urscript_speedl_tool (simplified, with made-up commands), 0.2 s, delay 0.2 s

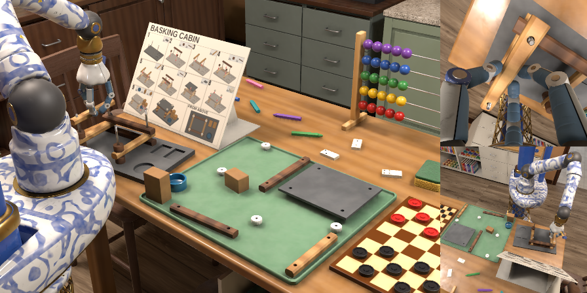R -384 725 1564, -6 100 3, 81 6 -59, 21, tips 0 -25 147, 11 8 146, -15 9 145. Base. Camera 840, -2 48 88, 100 4 0

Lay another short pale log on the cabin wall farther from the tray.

speedl(in_tool([0.001, 0.002, 0.040, 0.00, 0.00, 0.00]), a=5)
rq_move(244)
set_thumb([0.000, 0.000, 0.000])
set_index([0.001, 0.010, 0.003])
set_middle([0.000, 0.000, 0.000])
set_base([0.000, 0.000, 0.00])
